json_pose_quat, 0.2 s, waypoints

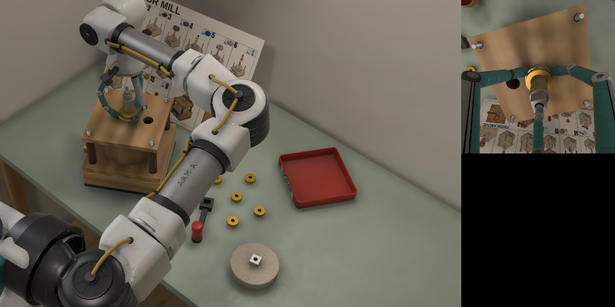R 560 119 180, -1 0 -100, 39 92 0, 38, tips 0 -24 198, 23 14 199, -22 13 199. Camera -316 -581 1272, 61 29 -74, 50 -86 7
{"arm": {"position": [0.560, 0.119, 0.180], "rotation": [0.003, -0.197, -0.980, 0.000], "gripper": 0.038, "thumb": [0.000, -0.024, 0.198], "index": [0.023, 0.014, 0.199], "middle": [-0.022, 0.013, 0.199]}}

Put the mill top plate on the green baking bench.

{"arm": {"position": [0.561, 0.119, 0.208], "gripper": 0.023, "thumb": [0.000, 0.001, 0.190], "index": [-0.011, -0.006, 0.185], "middle": [0.011, -0.006, 0.185]}}
